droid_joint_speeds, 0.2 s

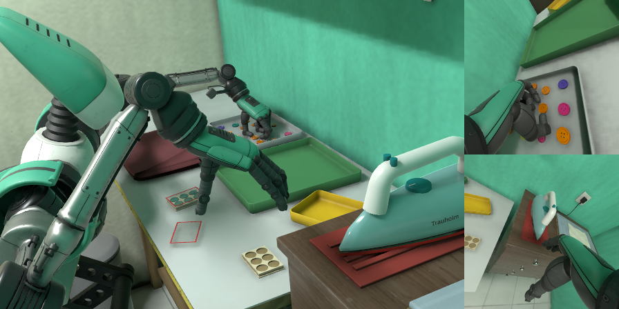R joints 135 85 -68 110 -87 101 -156, 449 -390 1080, 0 -1 -100, 100 0 0, 96, tips 15 -12 123, 21 106 124, 4 106 125, -13 107 122, -28 104 102. L joints 101 81 -84 74 120 -66 -57, 559 493 798, 0 0 -100, -73 68 0, 13, tips 17 -27 105, 18 -67 105, 6 -43 72, -10 -40 64, -21 -39 58. Torso joints 110. Base. Camera 421 -1155 1505, 3 91 -41, 99 -8 -11

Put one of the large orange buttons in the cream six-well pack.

[0.01, 0.03, 0.01, 0.01, 0.01, 0.00, -0.01, 0.00, 0.000, 0.000, 0.000, 0.000, 0.000, 0.000, 0.000, 0.000, 0.000, 0.000, 0.000, 0.000, 0.000, 0.000, 0.000, 0.03, 0.08, 0.04, 0.12, -0.04, -0.03, 0.07, 0.88, 0.000, 0.000, 0.000, 0.000, 0.000, 0.000, 0.000, 0.000, -0.012, 0.000, 0.000, -0.012, 0.003, 0.000, -0.012, 0.001, 0.000, 0.000, 0.00]
